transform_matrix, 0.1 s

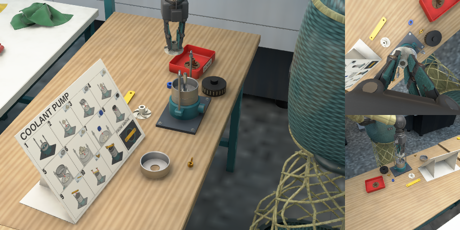R 587 -74 277, 1 -1 -100, -90 -44 0, 20. Camera 122 1357 1131, 25 -75 -61, -95 -31 0
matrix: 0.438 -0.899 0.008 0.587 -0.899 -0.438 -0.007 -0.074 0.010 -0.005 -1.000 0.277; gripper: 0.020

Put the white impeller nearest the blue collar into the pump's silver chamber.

matrix: 0.432 -0.902 0.000 0.553 -0.902 -0.432 -0.007 -0.064 0.007 0.003 -1.000 0.268; gripper: 0.000
